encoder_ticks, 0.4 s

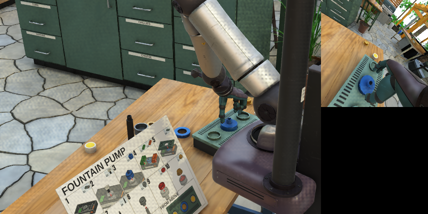R joints -6 47 -35 121 122 -12 -49, 381 -251 104, -1 1 -100, -2 -100 -1, 70, tips 15 4 125, 23 89 125, 6 89 125, -10 40 66, -21 39 59. Torso joints 742. Base. Camera -495 982 1017, 61 -61 -50, -73 -68 -4
1980,2583,1655,3426,3434,1906,1486,70,15,4,125,23,89,125,6,89,125,-10,40,66,-21,39,59,742,0,0,2048

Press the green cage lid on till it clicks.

1926,2697,1612,3413,3423,1986,1583,70,15,4,125,23,90,125,6,90,125,-10,41,66,-21,39,59,742,0,0,2048
